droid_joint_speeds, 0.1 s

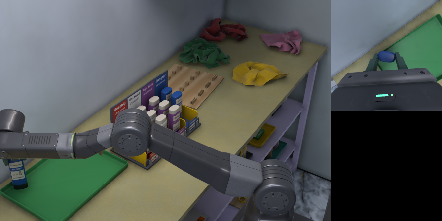R joints -30 73 19 -22 76 64, 825 281 128, 36 -22 -91, -50 -86 1, 47. Torso joints 433. Base. Camera -276 1054 1212, 45 -68 -58, -83 -56 0

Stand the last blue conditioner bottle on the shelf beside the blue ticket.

[0.00, 0.00, 0.00, 0.00, 0.00, 0.00, 0.61, 0.000, 0.000, 0.000, 0.00]
